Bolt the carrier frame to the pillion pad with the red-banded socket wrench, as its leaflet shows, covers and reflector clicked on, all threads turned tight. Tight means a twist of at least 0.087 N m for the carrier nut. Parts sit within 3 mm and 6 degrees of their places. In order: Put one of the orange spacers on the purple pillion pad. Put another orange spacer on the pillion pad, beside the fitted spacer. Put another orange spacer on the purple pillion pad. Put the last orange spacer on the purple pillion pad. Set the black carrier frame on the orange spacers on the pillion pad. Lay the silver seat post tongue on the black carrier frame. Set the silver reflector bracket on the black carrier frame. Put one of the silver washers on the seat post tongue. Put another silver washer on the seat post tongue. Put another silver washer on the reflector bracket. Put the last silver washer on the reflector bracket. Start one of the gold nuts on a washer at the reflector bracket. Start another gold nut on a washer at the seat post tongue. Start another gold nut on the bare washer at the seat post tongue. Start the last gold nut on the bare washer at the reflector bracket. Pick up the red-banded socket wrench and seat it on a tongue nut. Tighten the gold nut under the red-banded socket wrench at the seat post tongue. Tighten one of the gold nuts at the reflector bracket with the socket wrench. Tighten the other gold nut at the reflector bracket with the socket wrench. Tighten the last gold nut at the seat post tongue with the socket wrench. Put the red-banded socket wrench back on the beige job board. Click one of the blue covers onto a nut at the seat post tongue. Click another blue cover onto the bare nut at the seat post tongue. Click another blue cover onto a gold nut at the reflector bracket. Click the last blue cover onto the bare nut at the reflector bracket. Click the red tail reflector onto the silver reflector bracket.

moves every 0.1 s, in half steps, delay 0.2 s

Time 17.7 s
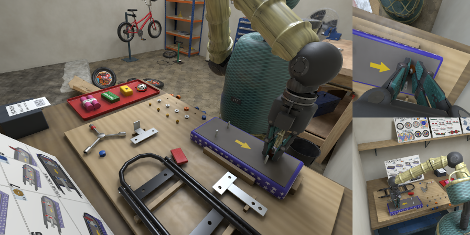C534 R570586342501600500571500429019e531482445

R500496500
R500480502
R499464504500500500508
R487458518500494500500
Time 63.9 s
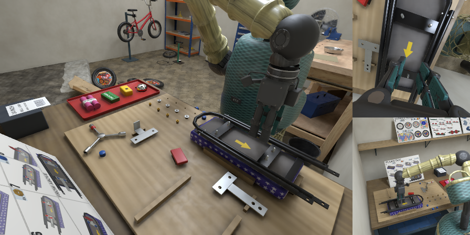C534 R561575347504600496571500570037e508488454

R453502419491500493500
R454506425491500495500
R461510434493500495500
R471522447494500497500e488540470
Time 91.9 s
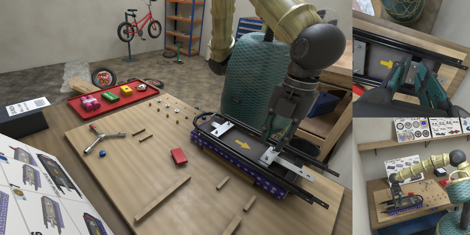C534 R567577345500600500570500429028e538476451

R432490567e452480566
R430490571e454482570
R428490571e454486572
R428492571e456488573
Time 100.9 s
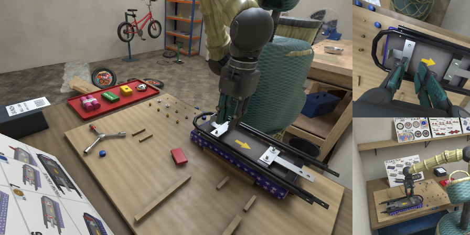C534 R539573361500600500570500429028e520472471

R433498577e461496575
R433508575e463500574
R433520573e464504568
R435530572e465506562
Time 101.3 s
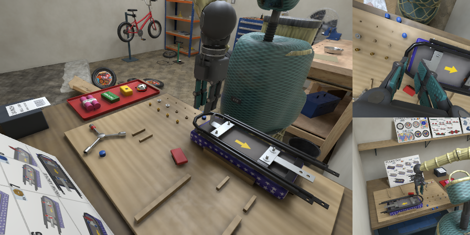C534 R524572378500600500570500429028e510470489

R438534570e466510558
R442534567e468512556
R447532561e473512551
R452528556e476512545
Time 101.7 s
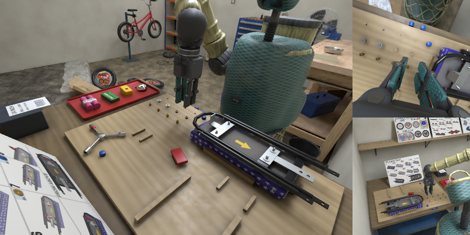C534 R510578395500600500570500429028e502471504

R459524547e480510540
R464520539e483510534
R471516534e486508528
R476512527e491506523
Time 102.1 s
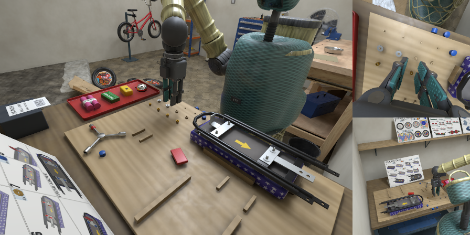C534 R499585407501600500570499429028e496474515

R483510520e494504515
R488508514e497504510
Re499502504
hold
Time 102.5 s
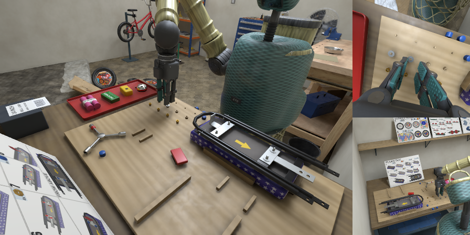C534 R493588413500600500570500429028e493476520

hold
hold
hold
R500512500
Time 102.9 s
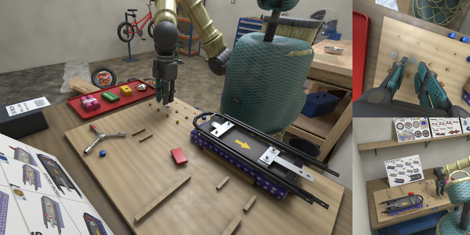C534 R493588414500600500570500429028e493476521

R500524500
R500526498
R502522498
R502516500
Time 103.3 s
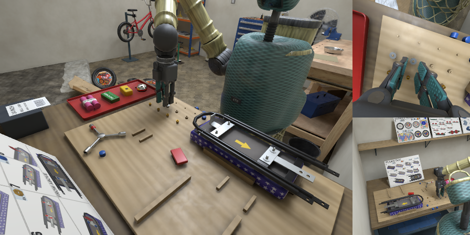C534 R493591414500600500570500429028e493477520

R502510500
R500506500
hold
hold
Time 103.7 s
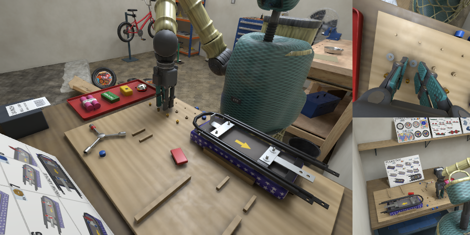C534 R493595414500600500570500429028e492477518

R502500500500500500488
hold
hold
R500500500
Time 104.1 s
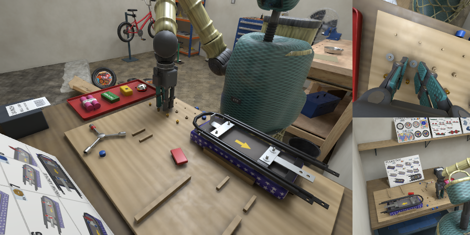C534 R493595414500600500570500429027e492477518

hold
hold
R502480498e501498506
R507460493e507494511
R521450481e516488498
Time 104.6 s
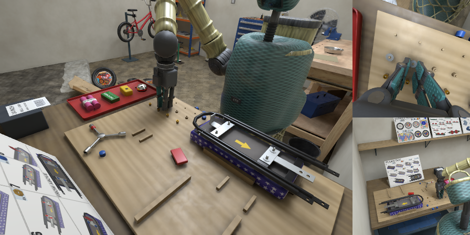C534 R493595414500600500570500429017e492477518

R537450465e525484481
R554452447e530482462
R565458438e534480446
R570460431e537480440
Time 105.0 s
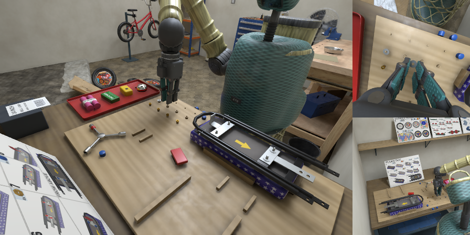C534 R499584409500600500570500429017e495474517

R572460429e539484439
R572458431e539486441
R572460431e539488441
R574470430e539492435
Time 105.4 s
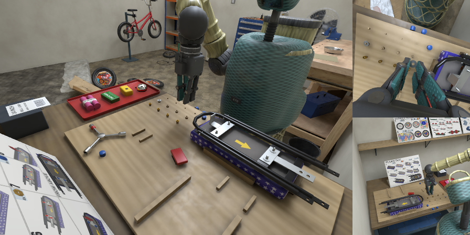C534 R512576395500600501570501429017e504470504

R573484427e540496433
R568494433e537500435
R563500440e533502440
R551512451e526506445
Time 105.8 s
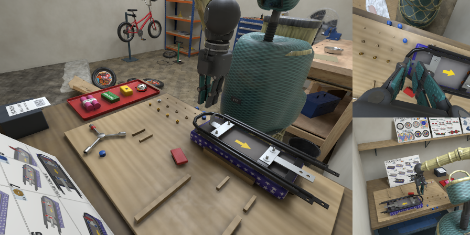C534 R530569378500600501570501429017e513468490

R540526461
R523534477
R511536491
R502530498
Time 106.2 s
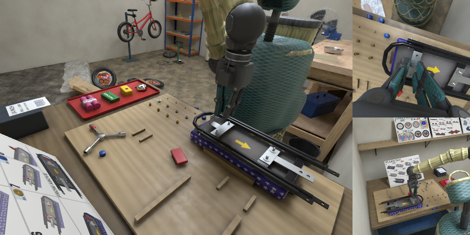C534 R540573368500600501570501429017e520469477

R498522500
R500512500
hold
hold
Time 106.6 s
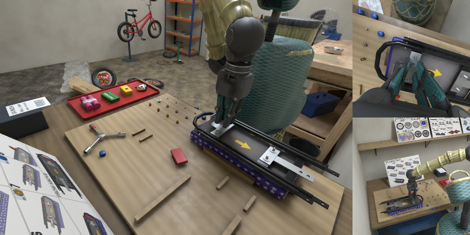C534 R541578367500600501570500429017e521470473

hold
R504502503
R509506505
R513508506
R511510506
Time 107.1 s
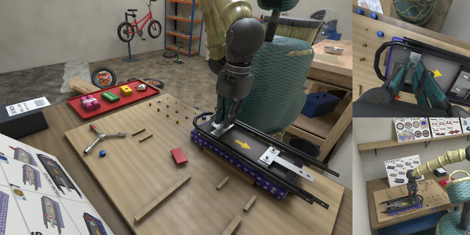C534 R541579367500600500570500429017e521470473

R505512505
R502510502
R500506500e492504497
hold
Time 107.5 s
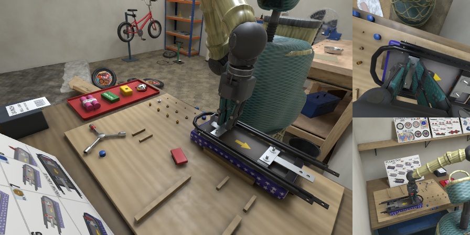C534 R544581369500600500570500429017e522470473

hold
hold
R500498500500500500508
hold
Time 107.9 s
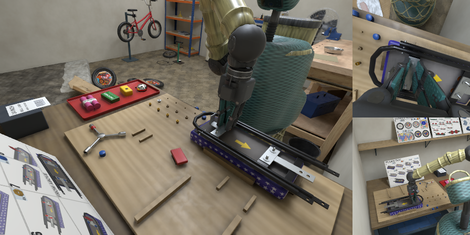C534 R544582369500600500570500429017e521470473

R500500500
hold
R500498500
R500480500
R500462502
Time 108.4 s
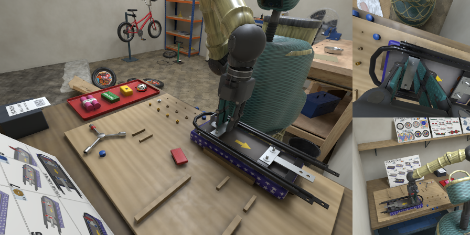C534 R544582369500600500570500429026e521470473

R488452514500500500503
R474454531
R452470552e469492562
R438488568e458498573
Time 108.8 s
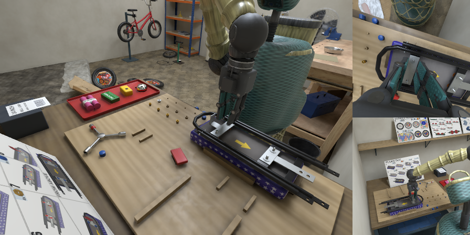C534 R542575370500600500570500429026e521469477

R431502575e457500577
R431506577e461502575
R431516575e461504573
R431526575e462510569
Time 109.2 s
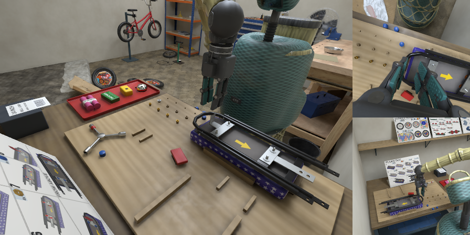C534 R532572381500600500570500429029e513467493

R431530573e464512568
R431528573e467514566
R433526573e467516566
R436528570e469518564
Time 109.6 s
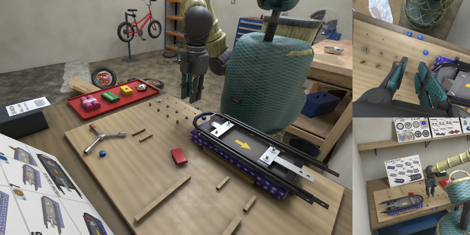C534 R516576398501600500570499429029e504470509

R441526564e474518559
R448522557e478516554
R455520550e483514546
R460516543e487514539
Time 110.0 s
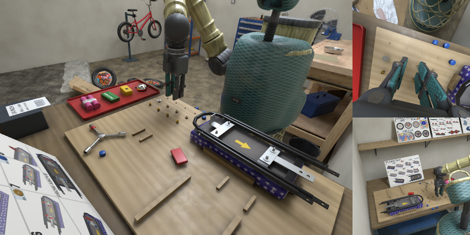C534 R502582414501600500570499429029e497474524

R467514536e490512531
R474510529e492510525
R481508520e494508517
R488504514e496504512
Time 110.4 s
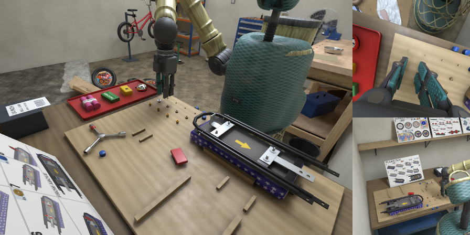C534 R492587425501600500570499429029e493477534

R495502507e499502506
hold
hold
hold
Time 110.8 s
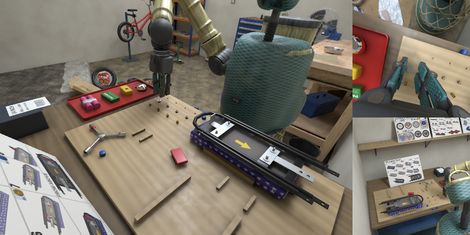C534 R488588429500600500570500429029e492478537

R500512498
R502524498
R502528498
R502522500
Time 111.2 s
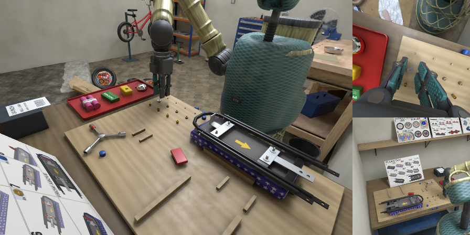C534 R488590429500600500570500429029e492479537

R500516500
R500510500
R500506500
Re496502497
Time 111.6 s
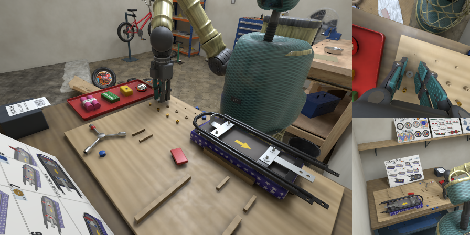C534 R489595429500600500570500429029e491479534

hold
R502500498500500500487
hold
R500500500
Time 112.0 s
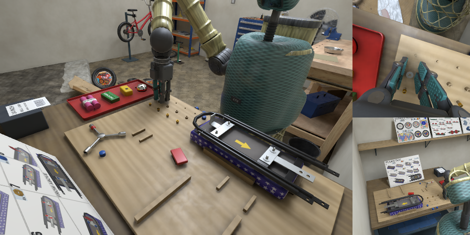C534 R489595429500600500570500429028e490479534

hold
R500500500
hold
hold
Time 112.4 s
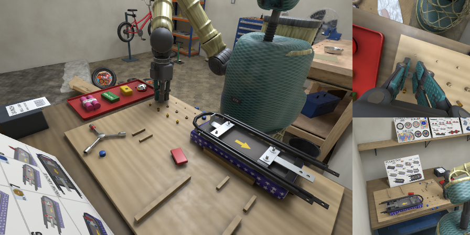C534 R489595429500600500570500429017e490479534

R502482498
R505464493e509496509
R515454480e513492496
R525456463e517484476
R538462443e521480452
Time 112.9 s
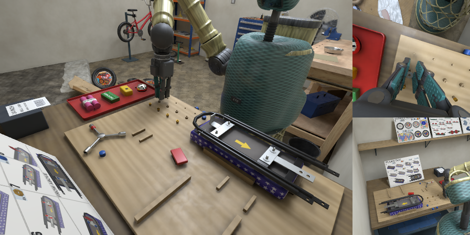C534 R489590428500600500570500429017e491478535

R548466428e521480436
R553470423e524480429
R555472423e524482427
R555470421e526486427
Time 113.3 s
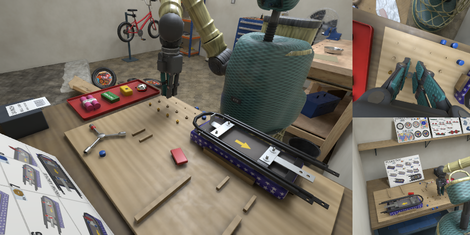C534 R498582415500600501570500429017e496474525

R554470419e528488429
R554470419e528492429
R555472421e528494429
R555474421e530496429
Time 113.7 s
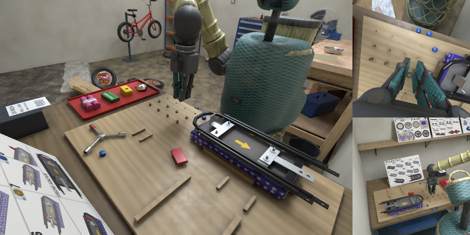C534 R509576399500600501570501429017e502471509

R556476419e532498428
R553484421e530502427
R551494424e530504429
R546500432e528506433
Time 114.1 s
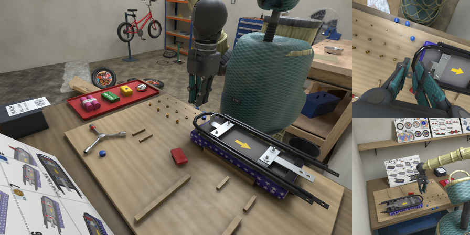C534 R522569379500600501570501429017e510469492

R543506439e524510441
R533516450e517512450
R525526463
R515532480
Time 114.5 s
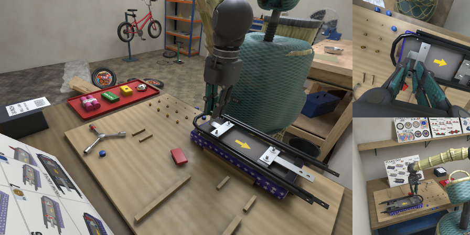C534 R532570365500600501570501429017e516471477

R505534491
R500528498
R500520500
hold
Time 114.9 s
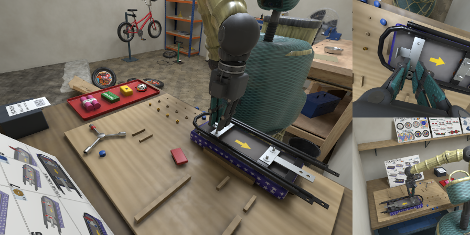C534 R535577360500600501570500429017e518473469

hold
hold
R503504505
R509508507
R509508505
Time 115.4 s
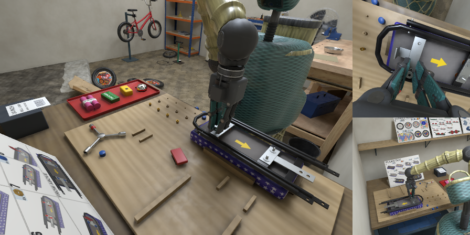C534 R535579360500600501570500429017e518474469

R507510505
R504512503
R502510502
R500508500
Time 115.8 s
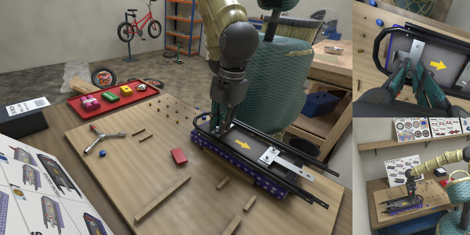C534 R537581362500600500570500429017e519473469

hold
hold
R500498500500500500509
hold
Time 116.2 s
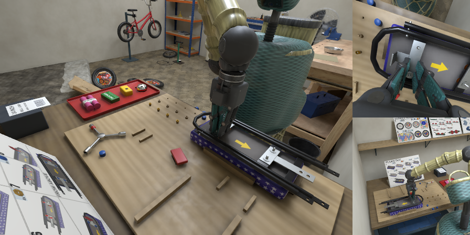C534 R537582362500600501570500429017e519473468

hold
hold
R500498500
R500482500e497498508
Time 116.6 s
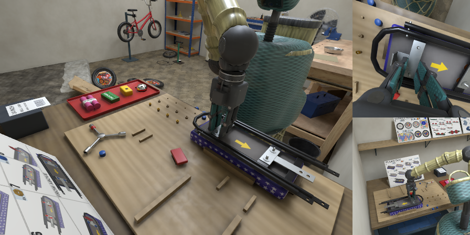C534 R537582362500600501570500429026e519473468

R500464502500496500496e494496515
R493456509500482500500e483498524
R486456516500466500500e466504530
R474470525500452500500e447512535
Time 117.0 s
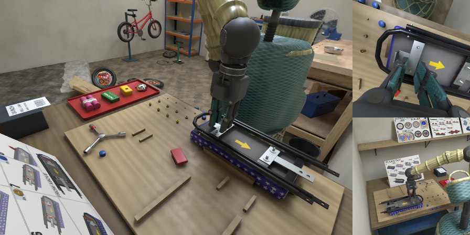C534 R536577362500600501572500431022e518473470

R466484530500442500500e434520537
R463494533500436500500e430528537
R463498535500436500500e432530537
R463500535500436500500e434532535
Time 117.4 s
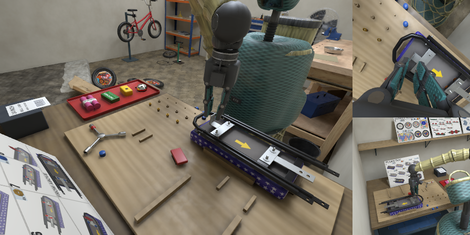C534 R530571368500600500593500464022e507475478

R465500535502436500500e436534536
R465504533502436498500e437538534
R463508533500436498500e439540534
R463512533500436500500e443542532
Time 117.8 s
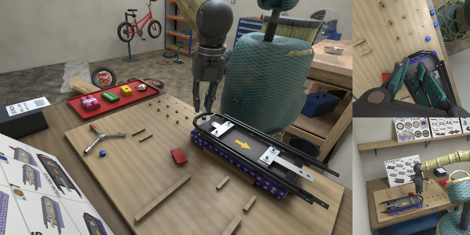C534 R522571376500600500599500513022e492482486

R465516533500436500500e445544531
R470522530500436500500e448544527
R472530528500436500500e451546521
R479538521502438500500e456548514
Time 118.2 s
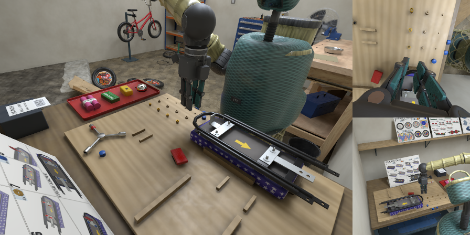C534 R514574383500600500581500559022e479492494

R484542514502438500500e461548505
R491542507500444500500e468542498
R498538502500452500500e475534492
R502530500500470500500e485524492
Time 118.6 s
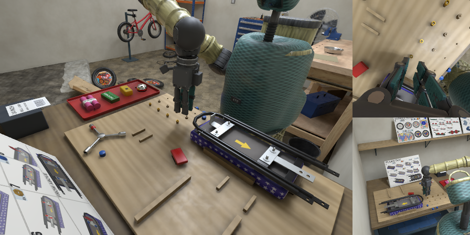C534 R510583387500600500544500590022e469502497

R502520500500488500500
R500510500
hold
hold
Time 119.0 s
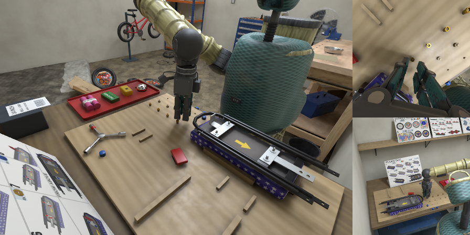C534 R509589388500600500526500597022e465508496

hold
R500514500
R498528500
R498528500
R498518500
